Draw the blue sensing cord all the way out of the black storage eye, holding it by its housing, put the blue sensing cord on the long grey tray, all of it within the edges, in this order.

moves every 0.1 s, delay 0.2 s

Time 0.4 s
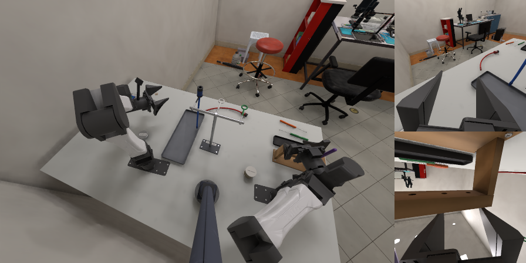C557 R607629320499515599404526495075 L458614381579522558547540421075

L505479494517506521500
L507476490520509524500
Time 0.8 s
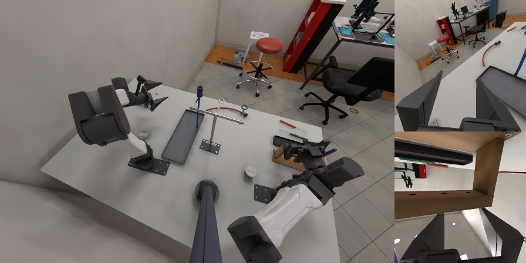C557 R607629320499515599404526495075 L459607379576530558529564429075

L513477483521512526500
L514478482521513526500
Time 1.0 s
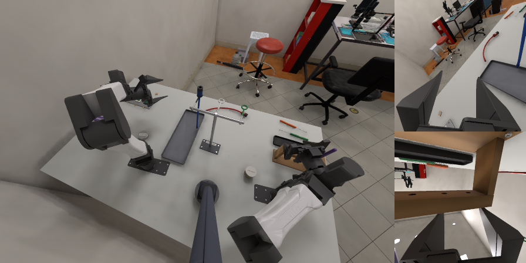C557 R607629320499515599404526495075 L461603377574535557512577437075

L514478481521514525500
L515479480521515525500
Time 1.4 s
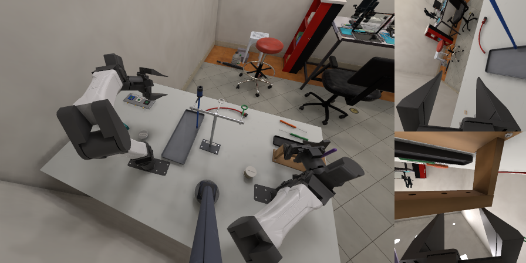C557 R607629320499515599404526495075 L466594371571543555476589461075

L514482479520516524500
L515484479520517523500
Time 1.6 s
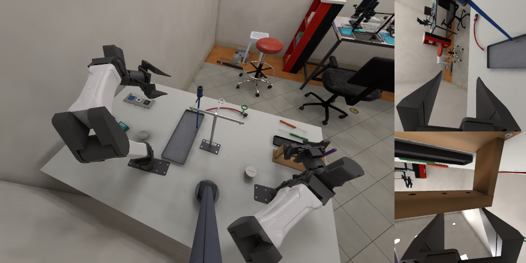C557 R607629320499515599404526495075 L469590368569548554458588476075

L517485479520518523500
L517486479520519523500
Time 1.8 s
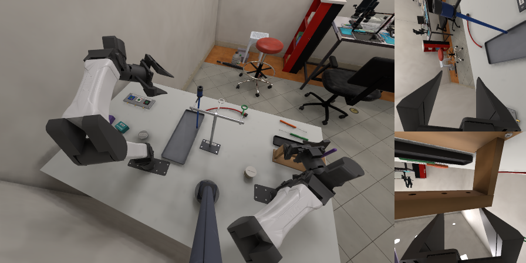C557 R607629320499515599404526495075 L472587364568551554444583493075

L517486479520519522500
L518488479521519522500
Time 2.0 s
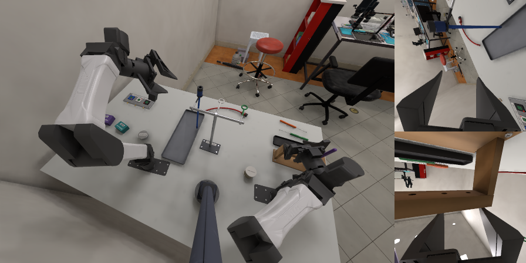C557 R607629320499515599404526495075 L476584361566554552433573510075

L520490480521520521500
L521493480520520521500
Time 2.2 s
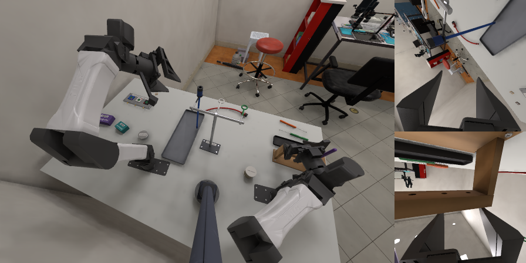C557 R607629320499515599404526495075 L479582358565556552425560528075

L521495481519520520500
L522498482520521520500
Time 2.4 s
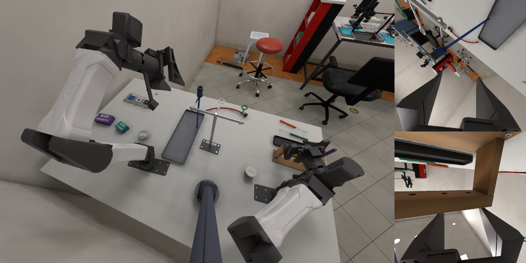C557 R607629320499515599404526495075 L484580355563557552423545545075

L521502483519521519500
L520504487517519517500
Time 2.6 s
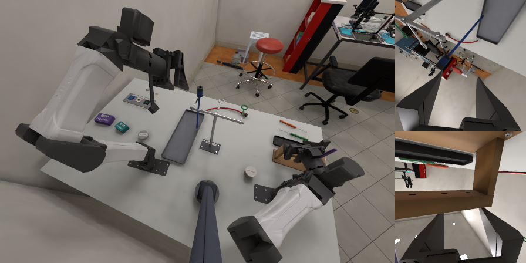C557 R607629320499515599404526495075 L488579352563558552425528559075

L517504492515516514500
L512502496511511509500
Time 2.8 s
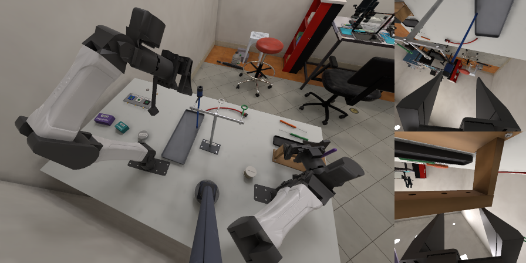C557 R607629320499515599404526495075 L492580349562560551430512570075

hold
L503500500502503501500
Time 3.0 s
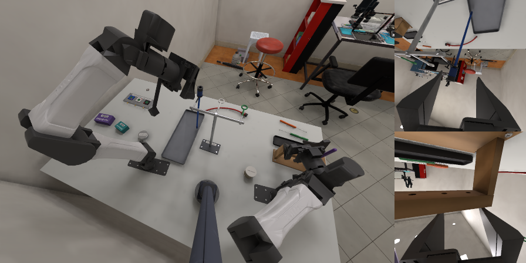C557 R607629320499515599404526495075 L495581348561560551435502576075

hold
L501501501500501500472
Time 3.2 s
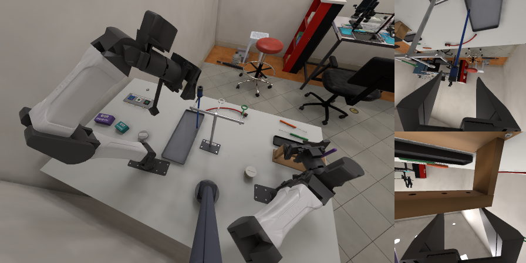C557 R607629320499515599404526495075 L495581348562560551437500577075

L507501503
L516501506501500499500
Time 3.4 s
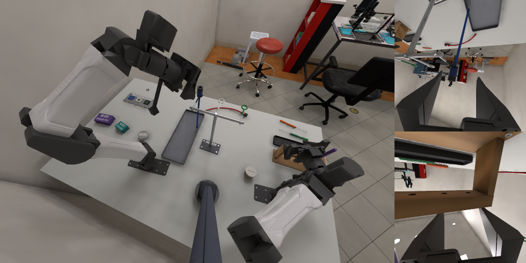C557 R607629320499515599404526495075 L495581348562560550437500578073

L524503509502500497500
L527505510503500496500
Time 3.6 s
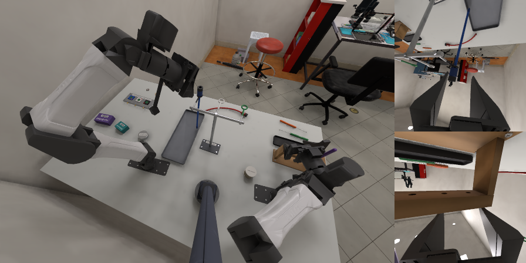C557 R607629320499515599404526495075 L498581349562560550437500578047

L525508511503500496500
L521509510
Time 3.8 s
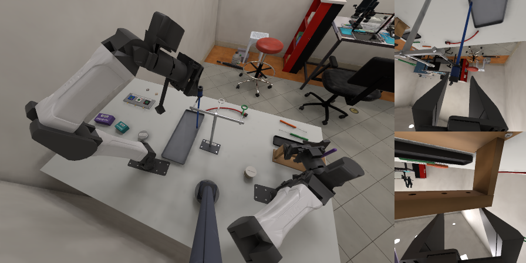C557 R607629320499515599404526495075 L502582351564557551437500578047

L515508507
hold
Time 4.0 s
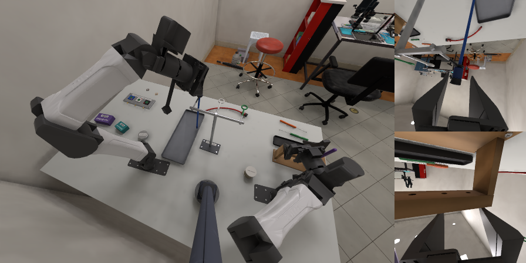C557 R607629320499515599404526495075 L507583353565555552438500578047

hold
hold
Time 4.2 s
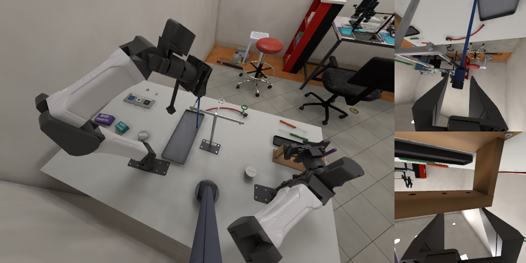C557 R607629320499515599404526495075 L508584354565555552438500578047

L501502501500499500460
L501502501500499500460
L500502501500500500460
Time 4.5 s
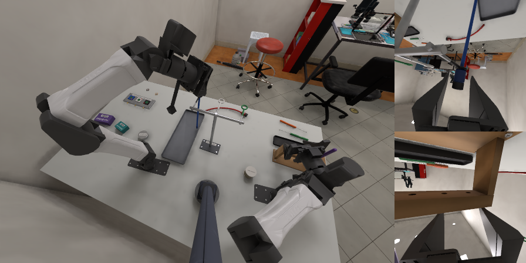C557 R607629320499515599404526495075 L508584354565555552438500578047

L500501500500500500479
hold
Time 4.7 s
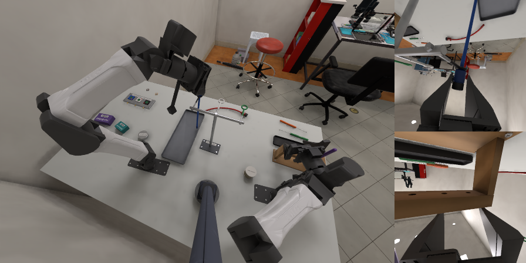C557 R607629320499515599404526495075 L508584354565555553437500578021

hold
L500492501500500499500
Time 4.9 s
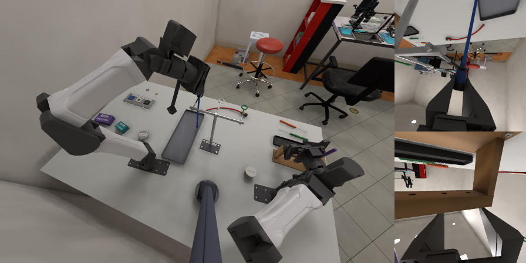C557 R607629320499515599404526495075 L508584354565555553437500578021

L500482501
L500468500502501497500
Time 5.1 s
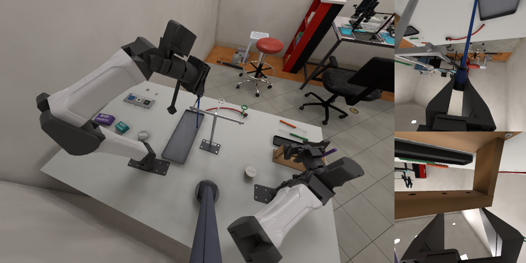C557 R607629320499515599404526495075 L508584354565555553437500578021

L498459500503501496500
L497454498504501495500
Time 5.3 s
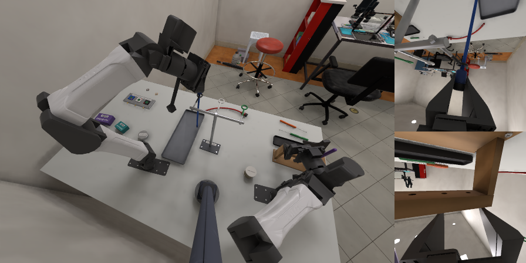C557 R607629320499515599404526495075 L508579354566554552438500578021

L497453497505500494500
L495454495505501493500
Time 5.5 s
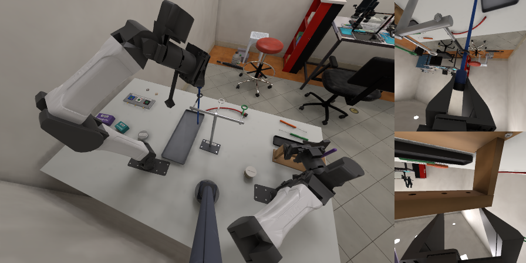C557 R607629320499515599404526495075 L508571354568551553438500579021

L492455494506501492500
L491455492506501492500
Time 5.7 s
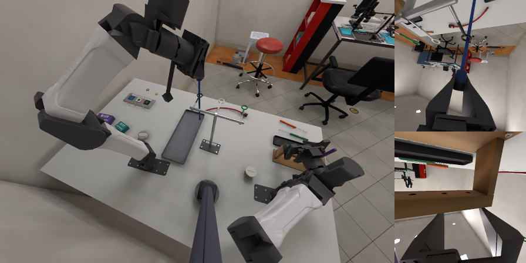C557 R607629320499515599404526495075 L507562353570546555438500579021

L490456492506501491500
L488454491507501490500
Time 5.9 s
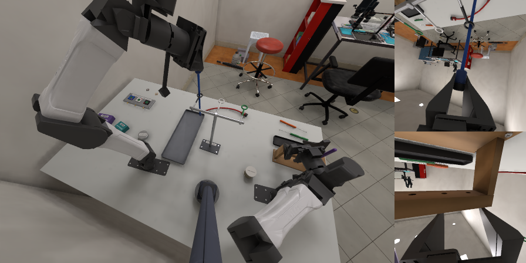C557 R607629320499515599404526495075 L506554352572541556439500579021

L486455490507502490500
L484455489508502489500
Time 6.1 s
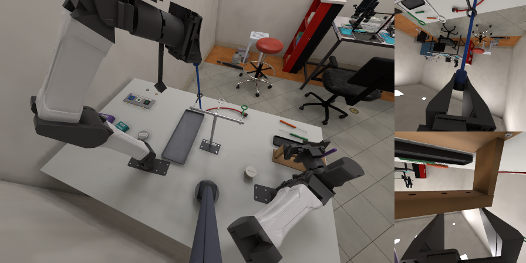C557 R607629320499515599404526495075 L504546350574534558439500579021

L483456487508501489500
L483458485508501489500
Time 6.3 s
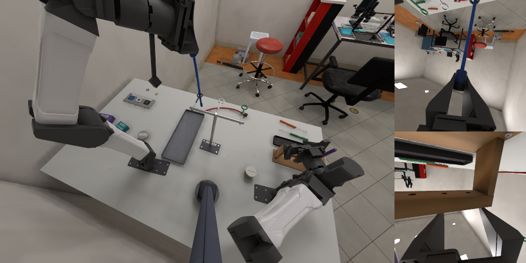C557 R607629320499515599404526495075 L500538348576527559439500579021

L481458484508502488500
L482463485507502489500
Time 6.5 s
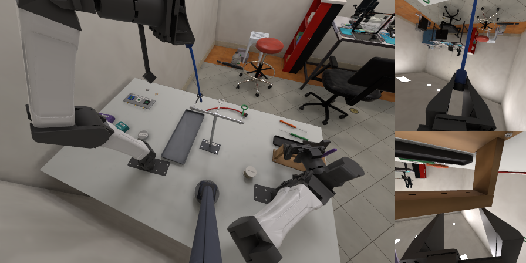C557 R607629320499515599404526495075 L498531346578519560439499579021

L484468485506501490500
L489477488504501492500
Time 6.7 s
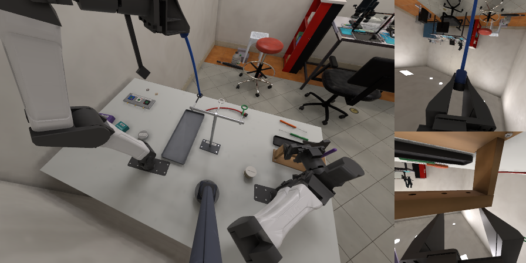C557 R607629320499515599404526495075 L495525344579513560440499580021

L494485492
hold
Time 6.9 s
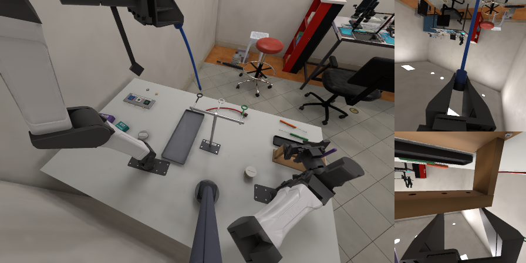C557 R607629320499515599404526495075 L493521342579508560440499580021

hold
L500497499
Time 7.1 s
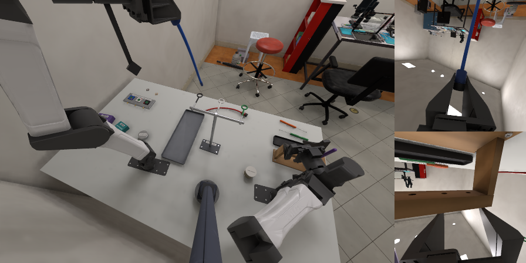C557 R607629320499515599404526495075 L492520341579507560439499580021

hold
hold
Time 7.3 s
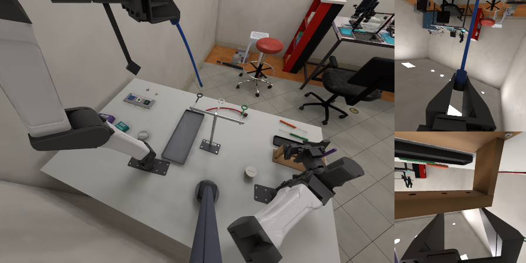C557 R607629320499515599404526495075 L491519341579505561439499579021

hold
hold
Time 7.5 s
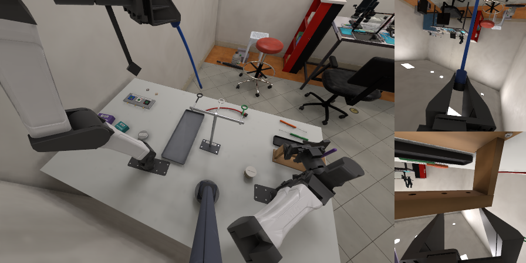C557 R607629320499515599404526495075 L492520341579506561439499580021

hold
hold
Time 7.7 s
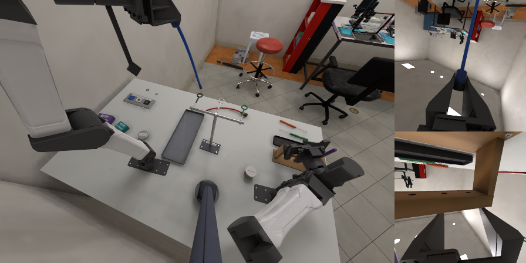C557 R607629320499515599404526495075 L492520341579506560439499580021

hold
L495501507499497499500
L488507516497492500500
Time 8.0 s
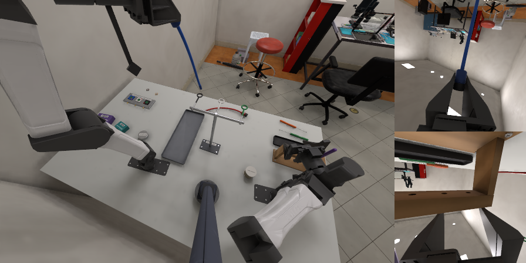C557 R607629320499515599404526495075 L492520341579507560439499580021

L481517525494487503500
L479527529490484505500
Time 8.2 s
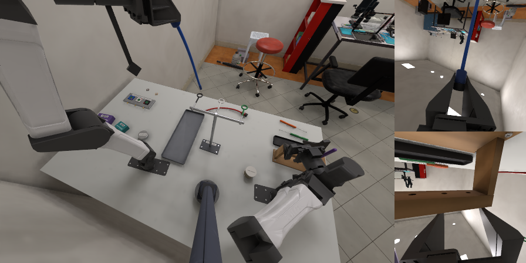C557 R607629320499515599404526495075 L490521343578507563437500578021

L479541527486485507500
L483552520482488508500
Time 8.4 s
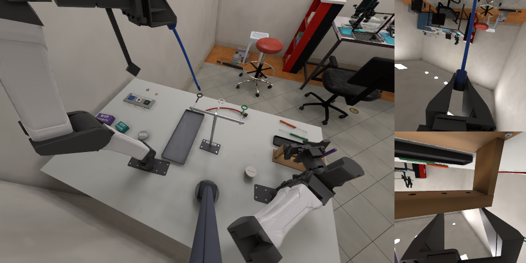C557 R607629320499515599404526495075 L487524348572512569431502572021

L487558510479491509500
L492560502478494509500
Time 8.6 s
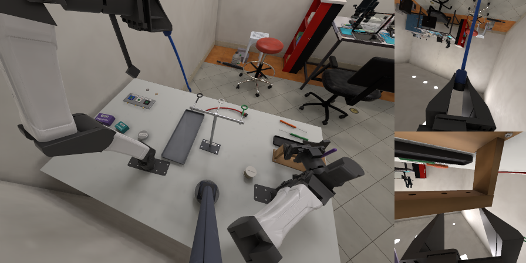C557 R607629320499515599404526495075 L483533353564522573424506565021

L495560494478497509500
L495559488479498509500
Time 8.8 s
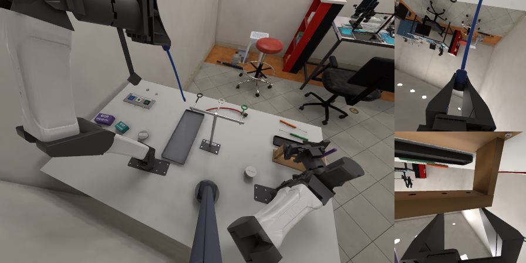C557 R607629320499515599404526495075 L481544354559537572421511560021

L495558482479499509500
L494557479480499510500
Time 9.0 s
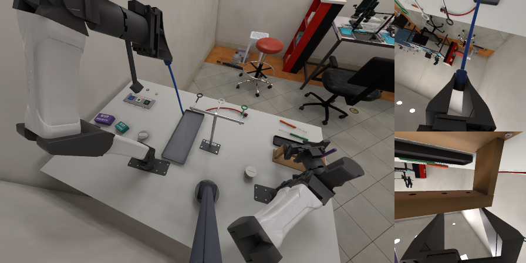C557 R607629320499515599404526495075 L481556353556550566419515557021

L490557478480498511500
L488556479481498511500
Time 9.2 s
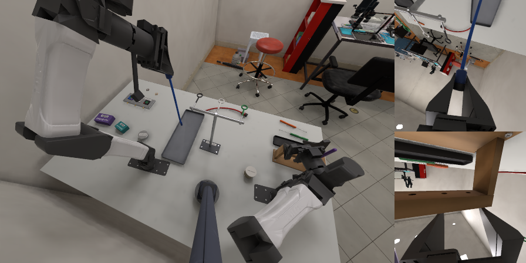C557 R607629320499515599404526495075 L480567349554562557419520555021

L490552490483498511500
L496548503485500511500
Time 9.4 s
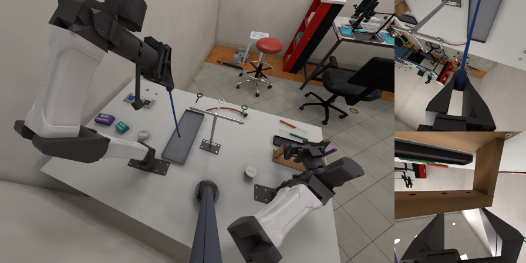C557 R607629320499515599404526495075 L479578345549572548417522551021

L502543517486501510500
L505538527488501509500
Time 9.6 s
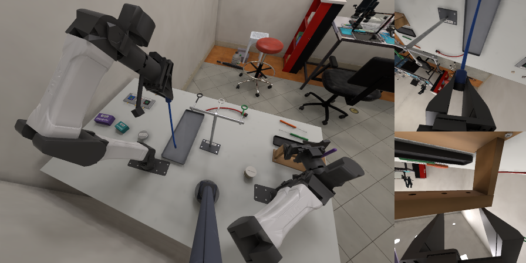C557 R607629320499515599404526495075 L478587343545580539416523549021

L508533532488500509500
L509531532489499509500
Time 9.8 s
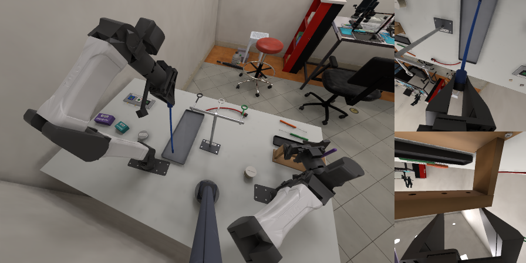C557 R607629320499515599404526495075 L478595347540586531415522548021

L508531531489497509500
L507532530489497509500
